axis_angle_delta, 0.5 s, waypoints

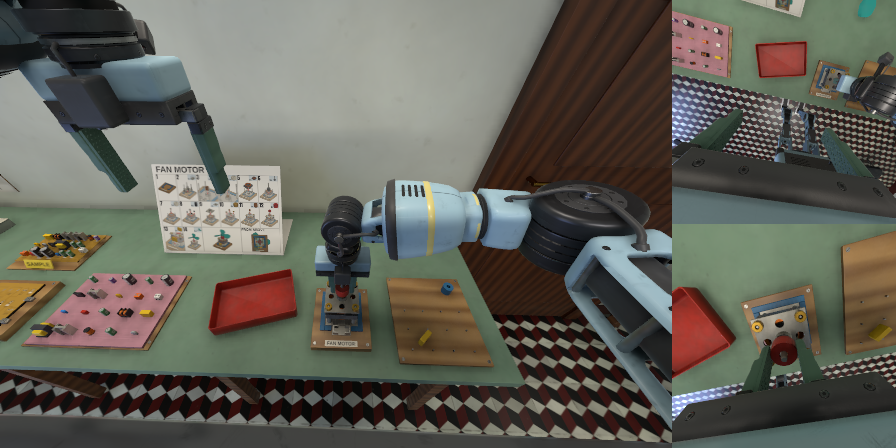R 442 -2 138, 0 -1 -100, 0 -100 1, 33. L 377 212 463, 0 0 -100, 0 -100 0, 110. Base. Head 2 42. Camera 145 3 608, 74 3 -67, 3 -100 0

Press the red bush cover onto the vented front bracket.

right position: 0.0 0.0 -1.0; rotation: 0.62 -0.78 -0.07 0.1; gripper: 2.3
left position: 0.0 -0.1 0.0; rotation: 0.81 -0.47 -0.35 0.1
base: 0.0 0.1 0.0
head: 0.0 -0.2
